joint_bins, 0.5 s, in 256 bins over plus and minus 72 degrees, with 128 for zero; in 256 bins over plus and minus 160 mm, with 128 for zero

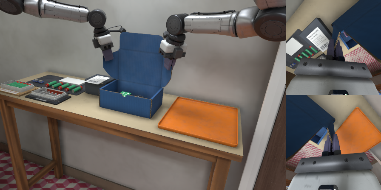R joints 37 37 -74 108 40 -71 21, 417 -115 1017, 18 19 -97, 73 -69 0, 2. L joints 34 44 -70 110 43 -68 16, 416 169 1016, 18 -19 -96, -73 -69 0, 2. Torso joints 623. Base. Camera -431 -326 1228, 87 33 -37, 37 -93 5

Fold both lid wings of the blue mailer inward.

111 117 135 135 90 108 193 0 109 117 137 137 87 109 196 0 128 128 128 128
